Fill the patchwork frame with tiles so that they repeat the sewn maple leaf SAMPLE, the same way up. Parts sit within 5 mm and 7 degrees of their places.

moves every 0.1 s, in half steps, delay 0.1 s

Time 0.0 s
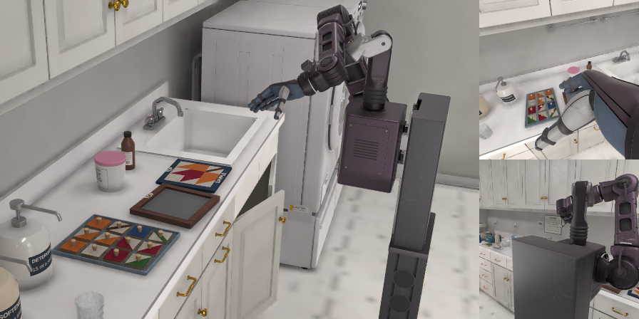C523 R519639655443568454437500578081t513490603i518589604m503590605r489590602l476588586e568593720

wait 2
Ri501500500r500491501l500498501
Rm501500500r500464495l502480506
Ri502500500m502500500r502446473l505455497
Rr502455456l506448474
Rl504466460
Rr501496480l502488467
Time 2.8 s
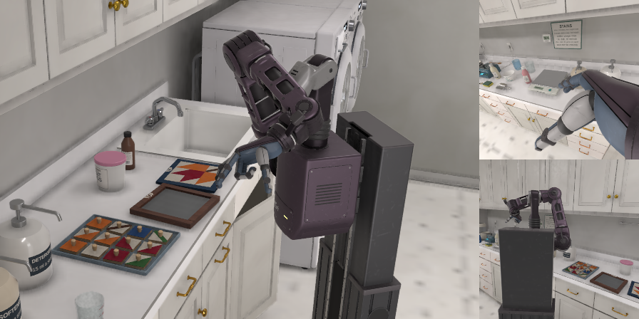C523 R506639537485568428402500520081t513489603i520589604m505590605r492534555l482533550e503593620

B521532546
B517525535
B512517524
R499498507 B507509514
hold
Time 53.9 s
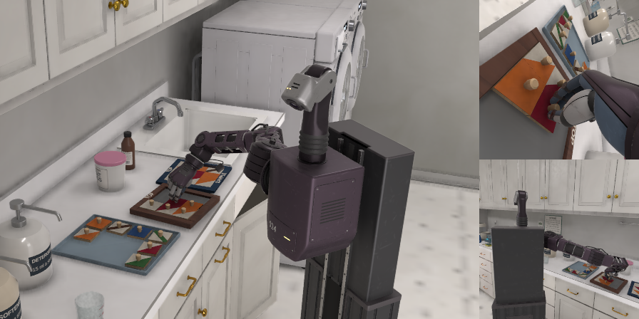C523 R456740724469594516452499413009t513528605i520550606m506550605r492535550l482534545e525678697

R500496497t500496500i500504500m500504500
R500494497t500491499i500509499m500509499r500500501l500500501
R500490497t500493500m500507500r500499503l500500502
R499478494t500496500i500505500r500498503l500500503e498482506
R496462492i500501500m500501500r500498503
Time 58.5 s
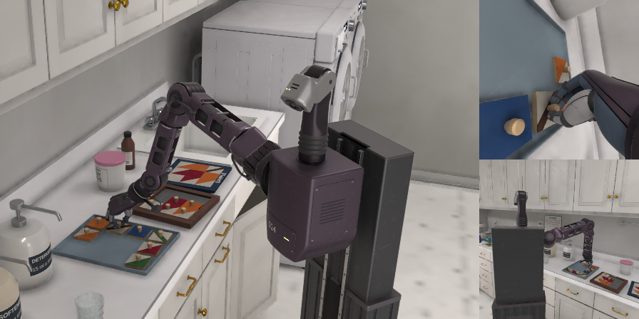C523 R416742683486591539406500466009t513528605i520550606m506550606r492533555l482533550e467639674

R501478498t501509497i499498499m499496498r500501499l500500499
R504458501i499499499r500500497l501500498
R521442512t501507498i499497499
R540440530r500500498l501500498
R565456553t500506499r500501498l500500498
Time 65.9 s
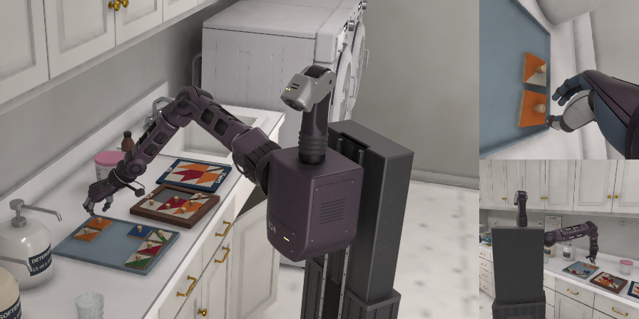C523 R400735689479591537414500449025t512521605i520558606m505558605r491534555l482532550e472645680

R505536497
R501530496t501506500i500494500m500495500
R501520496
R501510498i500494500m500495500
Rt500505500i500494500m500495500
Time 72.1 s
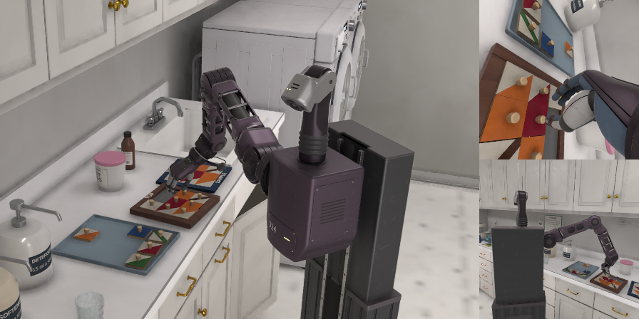C523 R457730715478593529421500438025t513520605i520557605m505558605r492535554l482533550e488633686

R474502373502476501500r500499501
R473500375500478503500
R474498376499478502500
R473498375499476502500
R474500376502476501500
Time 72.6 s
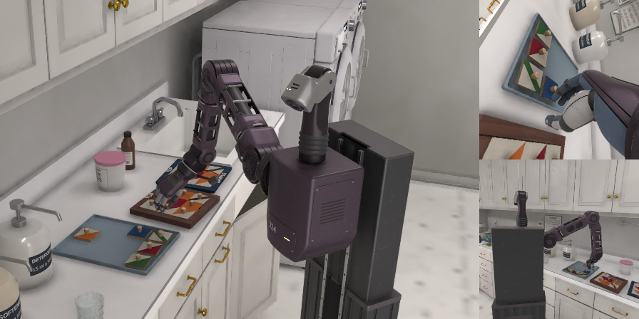C523 R450730686471592525434500425025t513520605i520557605m505558605r492534555l482533550e489625682

R475502379500476503500
R477506386500478503500
R481514400500482503500
R486524425502486501500
R491528451500490500500
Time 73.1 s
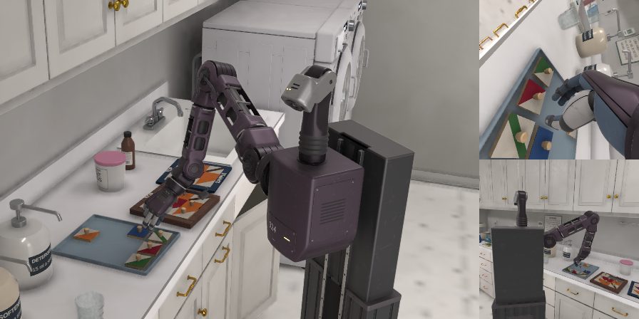C523 R444732659465591521448500414025t513520605i520557605m505558605r492534555l482533550e487626682

R496520476
R498510490
hold
hold
R501498498
R501508498
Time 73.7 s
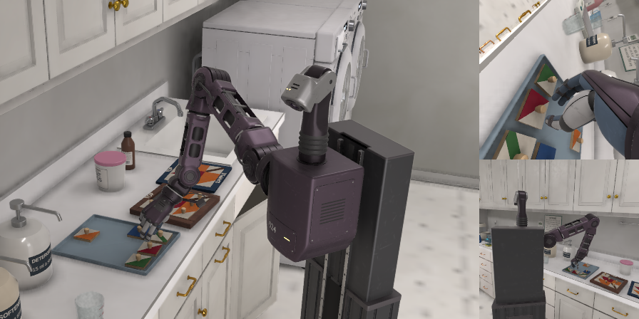C523 R443735655465592520451500413025t513520605i520557605m505558605r492534555l482533550e483631682

R498524499
R498536499500502500500
R498534499
R500524497t500506500i500495500m500495500
R500514497
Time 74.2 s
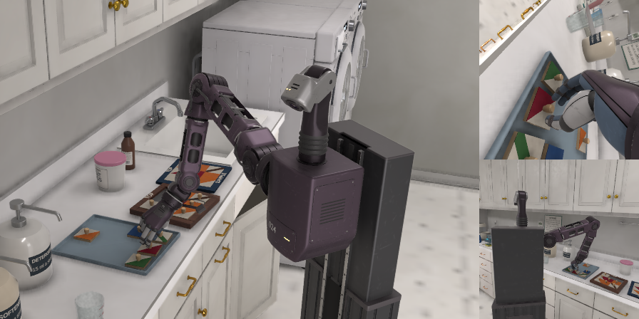C523 R443740655465592520451500413025t513520605i520557605m505558605r492534555l482533550e481636684

R501506498t500506500i500495500
Rt500505500i500494500m500495500
Rt500505500i500495500m500495500
Rt500505500i500494500m500495500
Rt500502500i500498500m500499500
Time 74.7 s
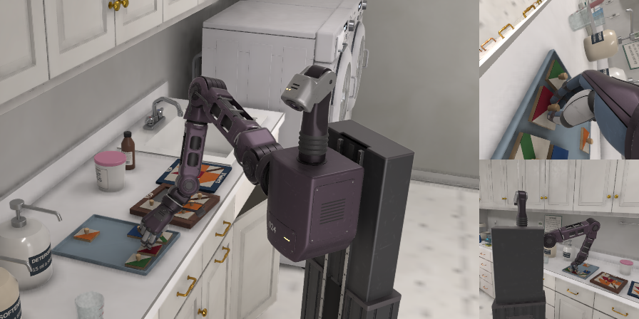C523 R443742655465592520450500413010t513528605i520550606m505551605r492534555l482533550e481638684

Rt500506498i499497499m500498499r500500499l501500499
R500488497t501510496i499496498m500497498r500500497l501500498
R501468498t501509497
R501448511t501510497i499494498m500495498l501500498
R501440534502504501500r500500498l500500498
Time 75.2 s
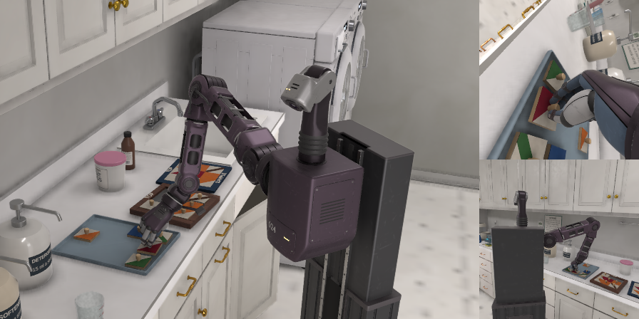C523 R443740655465592520450500413008t513529604i520549606m505550605r492534553l482533548e481636683

R500448564502506501500r500500498
R498468594500508500500r500500498l500500498e528472500
R499488612500508500500e510490500
R500498621500508500500r500501498l500501498e493504499
R501500622500508500500
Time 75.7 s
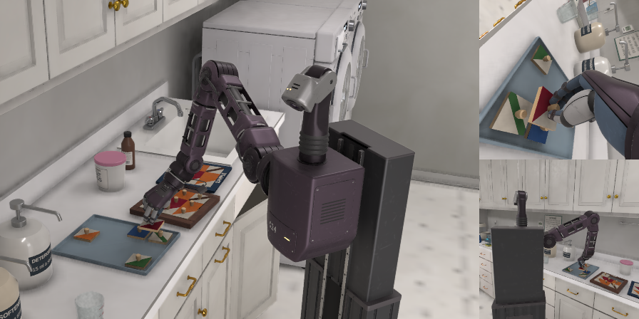C523 R443730670465591521447500415008t513529605i521548606m506549605r492533551l482533546e488626682

R501498622500508500500
R500498621500508500500
R500498624501508498500r500501499l500501499
R500500621501508498500
R500500621502510501500
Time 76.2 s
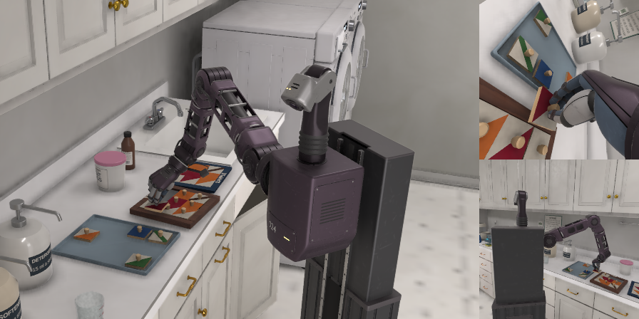C523 R443730702467592523442499419008t513529605i521548606m506549605r492534549l482534544e485632684

R499506612502510501500
R499516600502508501500
R498526573
R498532540502504501500
R499526514
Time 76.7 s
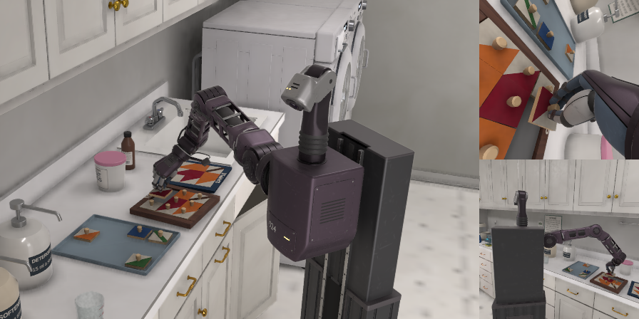C523 R443733728469592524437499422008t513529605i521548606m506549605r492535548l482535544e483649689

R500514503
hold
hold
hold
R498502496498502499500
R497504497495504496500
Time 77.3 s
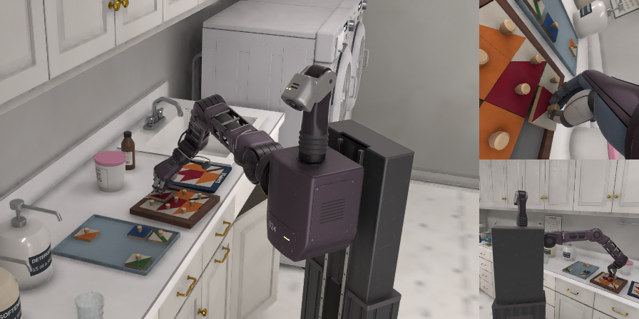C523 R443737730469592525436499423008t513529605i521548606m506549605r492535548l482535544e483654689

R498510496
R500512497497502497500
R501512496
R499508494
R499506492
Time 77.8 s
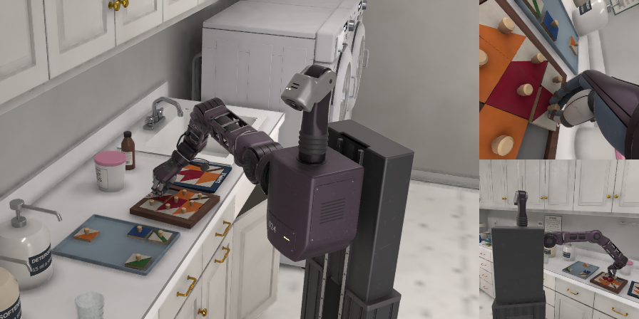C523 R442739730471593523434499425008t513529605i521548606m506549605r492535548l482535544e483657690

R499504492
hold
Rt502507498i499496499m499496499
Rt501503500i500499500m500499500
Rt500499500i500501500m500501500
R501498496t500497500i500503500m501504500
R501496496t500495500i500505500m500505500
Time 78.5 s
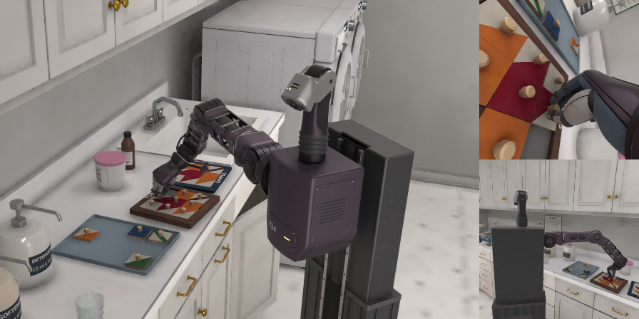C523 R442740729471593523434499425009t513528605i521549606m505550606r492535548l482535544e483657690

R500492497t500492499i500510499m500509499r500500502l500500501
R500484497t500494500i500507500m500506500r500500503l501498503
R498470493t500497500i499504500m500503500r500499503l500499503
R493458487500502500500r500498503
R477456468500506500500r500498503l500500501
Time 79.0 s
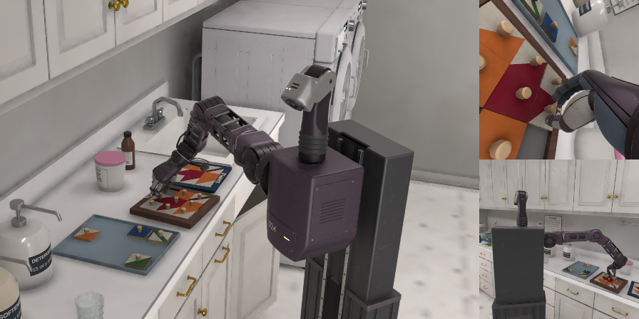C523 R442738729471593523434499425026t513520605i520558606m506558605r492535551l482533546e483654689

R456462446502510501500l500500501
R440476425502510501500r500501503l501499503
R430486412503512503500e489452478
R428496408503514503500r500501501l500500501
R426498407502514501500l500500501
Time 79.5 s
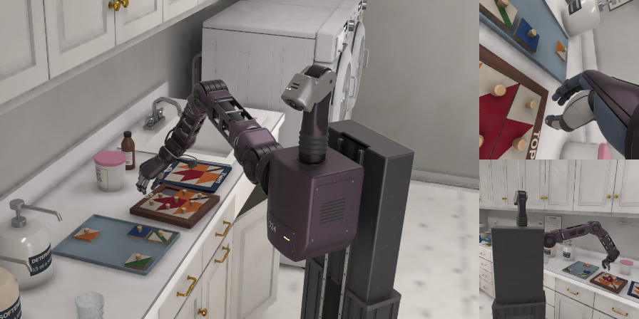C523 R432730717472592527429499430025t513520605i520558606m506558605r492534555l482533549e482640686

R425498408502514501500
R427498410503514503500
R428500411503514503500
R430500415503514503500
R445500432502510501500e526562534
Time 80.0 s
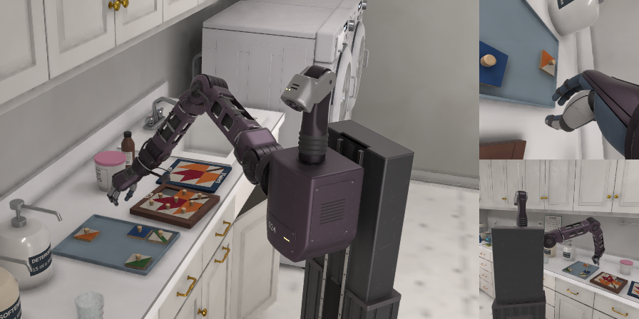C523 R414730695475591532421500439025t513520605i520558606m506558605r492534555l482533550e482638684

R460500444500506500500
R471502456502504501500
R472502459502506501500
R469502459502506501500
R461506450503508500500
